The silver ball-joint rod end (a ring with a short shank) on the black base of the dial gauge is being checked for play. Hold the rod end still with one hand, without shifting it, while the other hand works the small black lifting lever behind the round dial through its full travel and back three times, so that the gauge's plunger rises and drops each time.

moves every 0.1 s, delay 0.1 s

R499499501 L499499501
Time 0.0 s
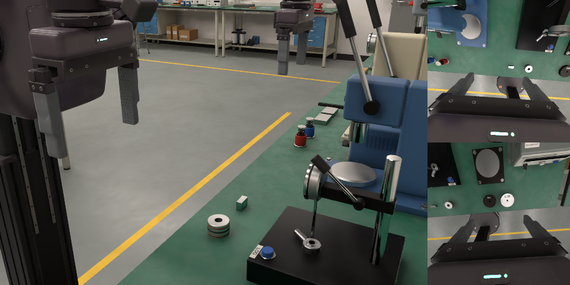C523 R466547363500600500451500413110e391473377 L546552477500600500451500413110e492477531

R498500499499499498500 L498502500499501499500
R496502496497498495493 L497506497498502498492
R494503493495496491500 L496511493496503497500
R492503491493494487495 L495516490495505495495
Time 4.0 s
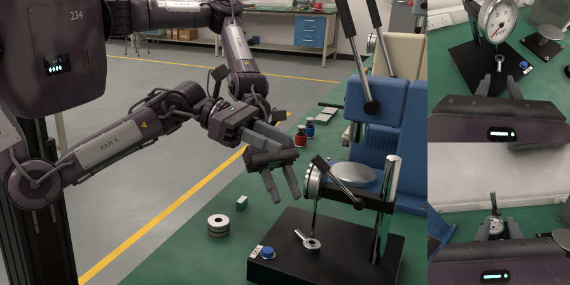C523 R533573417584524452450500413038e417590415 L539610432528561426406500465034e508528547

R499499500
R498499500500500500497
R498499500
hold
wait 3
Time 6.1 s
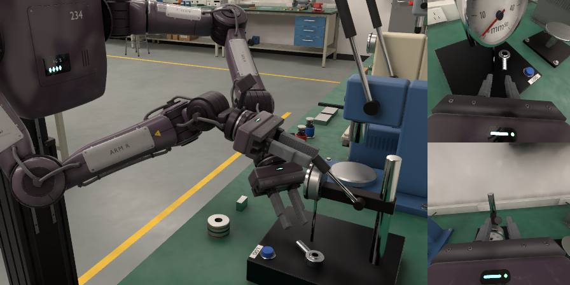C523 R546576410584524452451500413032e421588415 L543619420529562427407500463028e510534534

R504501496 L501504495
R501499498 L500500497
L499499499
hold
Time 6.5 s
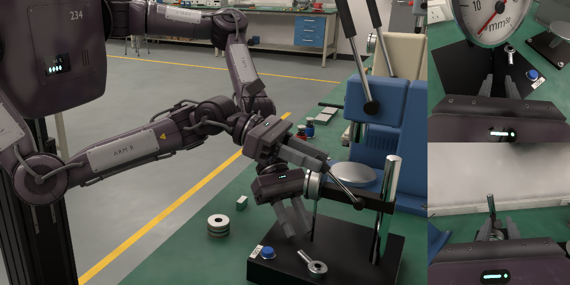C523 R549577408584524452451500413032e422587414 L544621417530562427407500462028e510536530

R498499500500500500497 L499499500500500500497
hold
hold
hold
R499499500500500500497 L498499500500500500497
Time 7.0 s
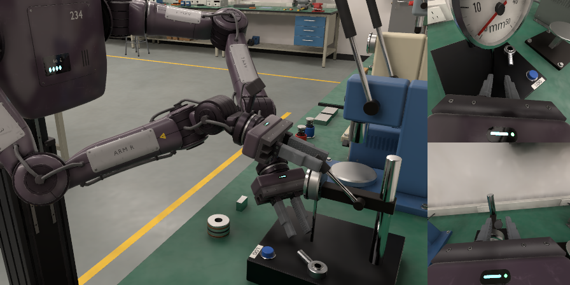C523 R549577408584524452451500413029e422587414 L544621417530562427407500462025e510536530

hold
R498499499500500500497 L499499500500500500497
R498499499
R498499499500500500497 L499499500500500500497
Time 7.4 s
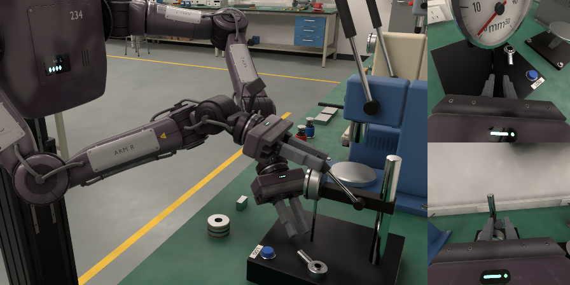C523 R549577408584524452451500413023e422587414 L544621417530562427407500462019e510536530

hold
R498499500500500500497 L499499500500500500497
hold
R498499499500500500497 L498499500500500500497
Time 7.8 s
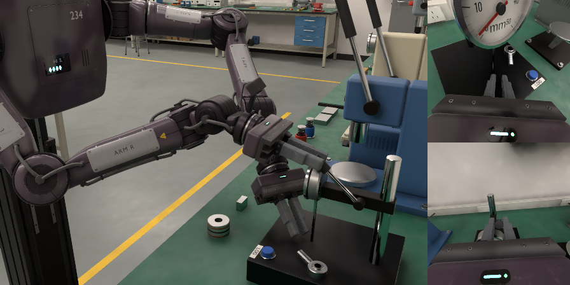C523 R549577408584524452451500413018e422587414 L544621417530562427407500462013e510536530

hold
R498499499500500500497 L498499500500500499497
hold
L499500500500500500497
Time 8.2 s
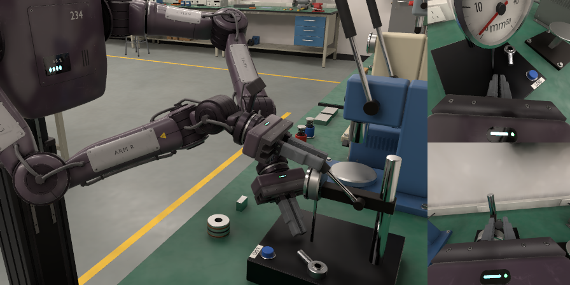C523 R549577408584524452451500413018e422587415 L544621418530561427407500462004e510536531

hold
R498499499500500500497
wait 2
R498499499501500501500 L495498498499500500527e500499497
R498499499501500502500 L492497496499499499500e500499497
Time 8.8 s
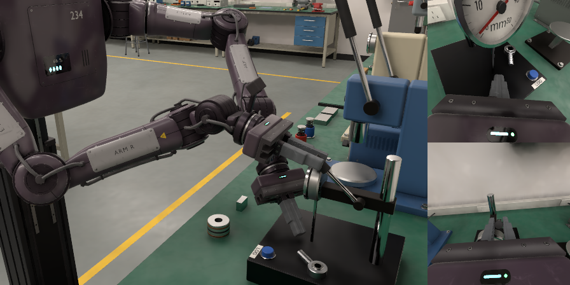C523 R549577408584525452451500413018e422587415 L544621418530561427407500462000e510536530

R498500499502500503500 L488496494498499499500e500502496
R498500499503500504500 L487496491497499498500e500503494
R498500499503501505500 L490497487497499498500e499507492
R498500499503500505500 L494498484497499499500e499508489
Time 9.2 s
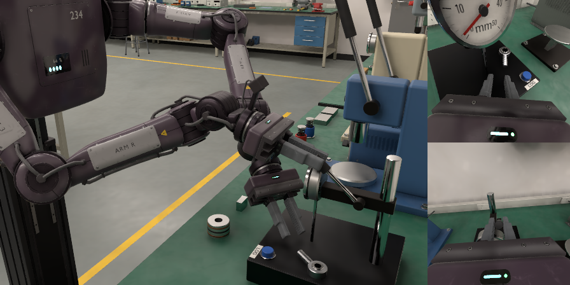C523 R549577408583529453451500413018e423586415 L540620415532559425408500461027e510536529

R498500499502500504500 L499499483496499499500e499507485
L502500484496499498500e498509486
R498499499501500501500 L503500484
L504501485499500499500
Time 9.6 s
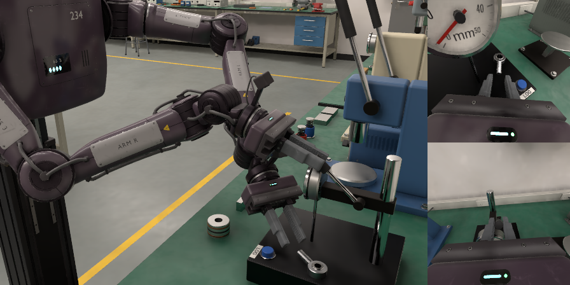C523 R549577408582535454451500413018e424585415 L540620407534554423409500459027e509540523

L504500488
L502501490
L502501493
L500500495
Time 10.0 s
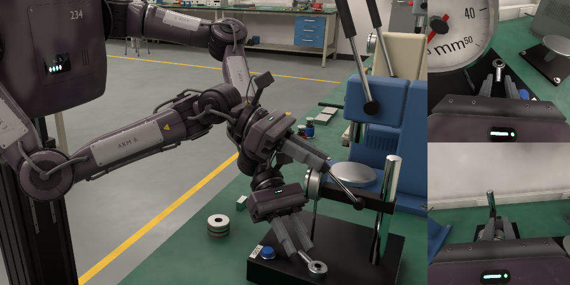C523 R549577408581535454451500413018e424585415 L542621402534553422409500460027e508542519

L500499498
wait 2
L498499500500500500497
L499499500
hold
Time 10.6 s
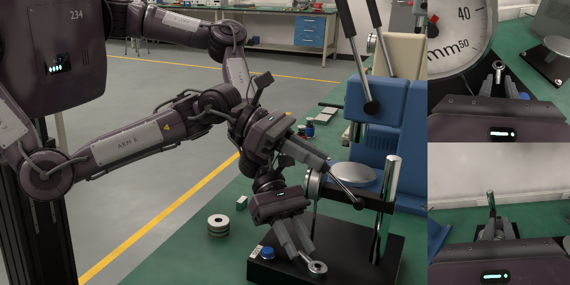C523 R549577408581535454451500413018e424585415 L542621401534553422409500459027e508542518

hold
L499499500500500500497
hold
L499499500500500500497
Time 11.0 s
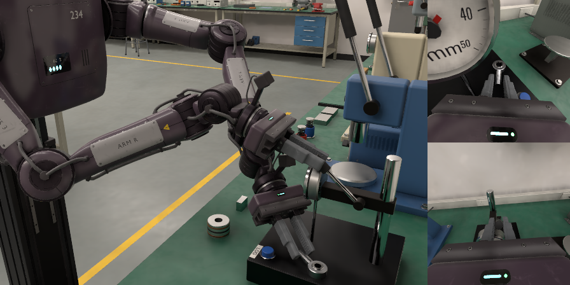C523 R549577408581535454451500413018e424585415 L542621401534553422409500460021e508542518

hold
L498499500500500499497
hold
L498499499500500500497
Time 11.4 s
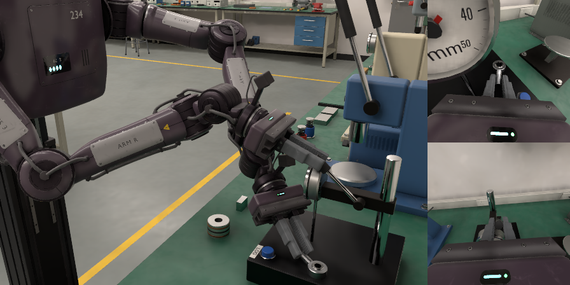C523 R549577408581535454451500413018e424585415 L542621402534553422409500460015e508542519

L499499499
L499499499500500500497
hold
L498499500500500500497
hold
L499499500501500500497
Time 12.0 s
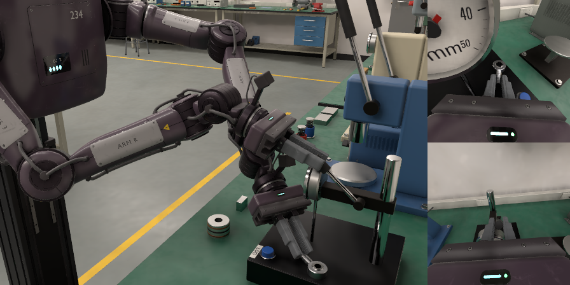C523 R549577408581535454451500413018e424585415 L542621401534553422409500459013e508542518

hold
hold
R500496498501500502500
R504492496502500504500
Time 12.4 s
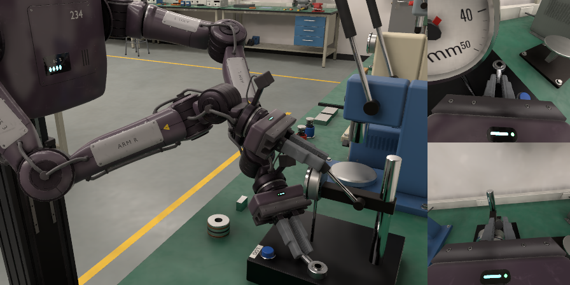C523 R549577408581537454451500413018e425585416 L542621401534553423409500460013e508542518

R511487491504501507500
R518483487506501509500
R525483483507500512500 L499500499
R528487481507500513500
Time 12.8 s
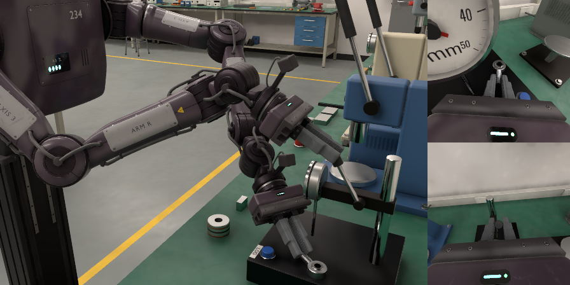C523 R555572404576549457451500413018e432579417 L542621402534553423409500459013e508542518

R526492483506501512500e530460503
R522496485505501510500e524461500
R516498489504500507500e518468501
R509499492502500504500e512476501
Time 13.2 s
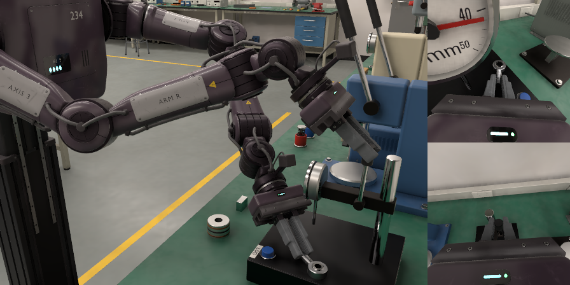C523 R568570397564567463451500413018e447560419 L542621401534553423409500459013e508542518

R504498496501500502500e506485499
R500498498500500500500
R496497500498500498500
R491496502497500496500
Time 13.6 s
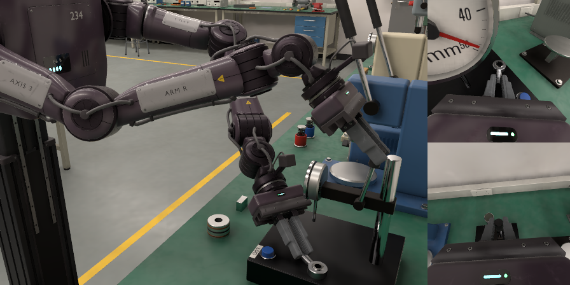C523 R569570397564568464451500413018e447558419 L542621401534553423409500459013e508542518

R482496507496500492500
R474498512494500489500
R469503515493500488500
R467509516493500487500
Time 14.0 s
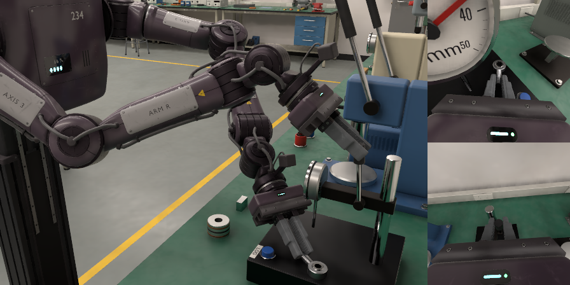C523 R560570402573554459451500413018e437573414 L542621401534553423409500460013e508542518

R471513514493500488500
R477515511495501490500
R484512507496500493500
R489509504498500495500
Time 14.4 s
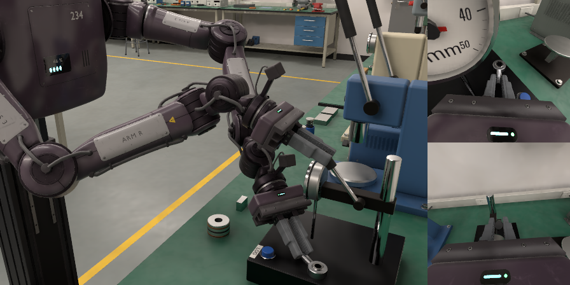C523 R550575407580539455451500413018e428580409 L542621401534553423409500459013e508542518

R494504501499500497500
hold
R499498498501500502500
R503494496502500504500
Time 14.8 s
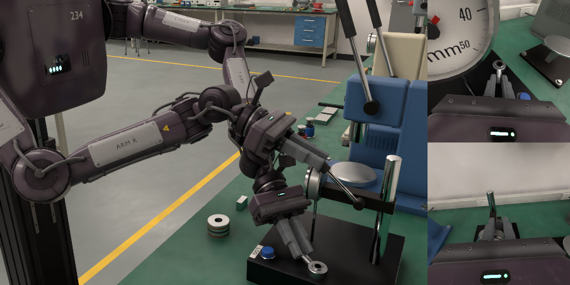C523 R549577408582535454451500413018e425583408 L542621401534553423409500459013e508542518

R511487491504501507500
R519483487506501510500
R525483483507500512500
R528487481507500513500
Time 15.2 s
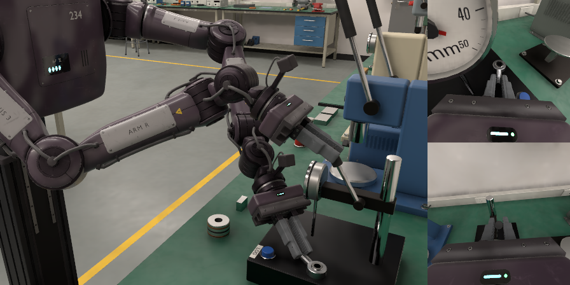C523 R555572404576549457451500413018e432578411 L542621401534553423409500459013e508542518

R527492481507500512500
R523497484506500511500
R516499488504500507500
R509500492502500504500
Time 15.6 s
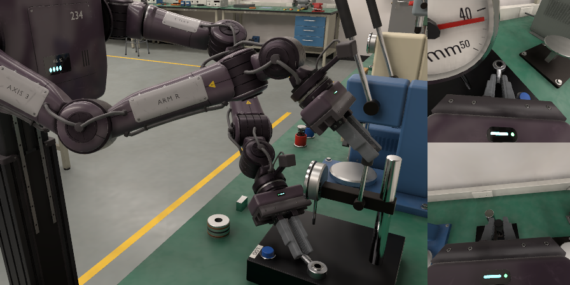C523 R568569397565567464451500413018e446560418 L542621401534553422409500460013e508542518

R504499496501500502500
R501499498
R499499498500500500500
hold
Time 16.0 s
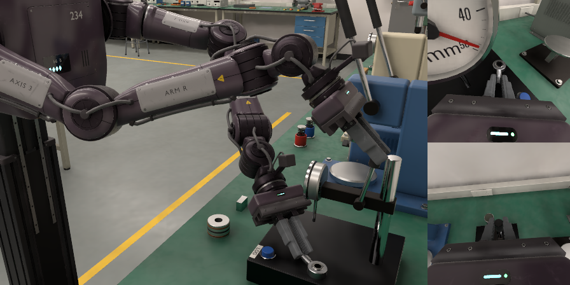C523 R569570396563569465451500413018e448557419 L542621401534553423409500459013e508542518

hold
R496498500499501498500
R491497502498501496500
R482497507496500493500
R473498512494500490500
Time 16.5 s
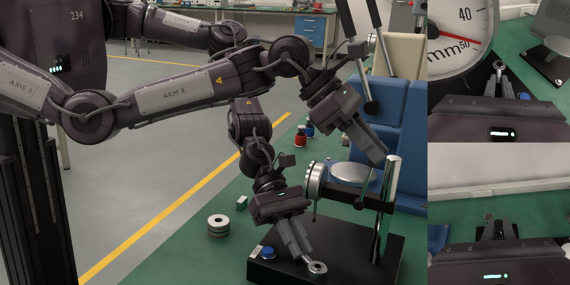C523 R568569397565566463450500413018e446560418 L542621401534553422409500460013e508542518

R468504515493500488500
R467509516492500487500
R471514514493500488500
R477515511495501490500e478516487
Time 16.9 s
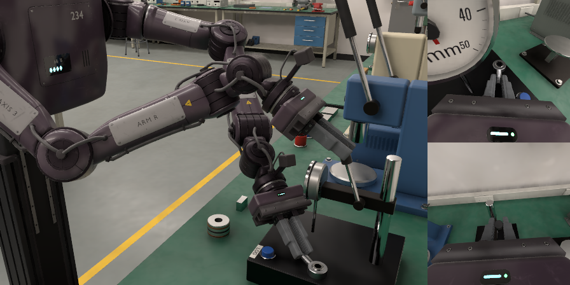C523 R555572405577547457451500413018e430579411 L542621401534553423409500460013e508542518

R484513507496501493500
R490509504498500495500
R494505502499500498500
hold
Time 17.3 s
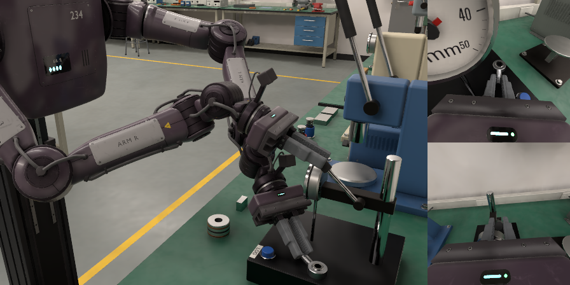C523 R549577408581535454451500413018e425582408 L542621401534553423409500459013e508542518

R499499498501500502500
R503495496502500504500
R511488491504500507500
R519482486506500510500
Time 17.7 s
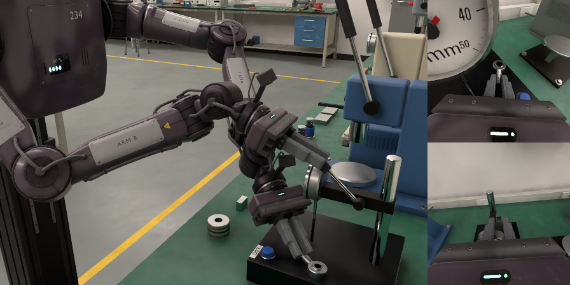C523 R550576408580539455451500413018e427581408 L542621401534553423409500459013e508542518

R526483482507500512500
R529487480508500513500
R527493482507500513500
R523498484506500511500
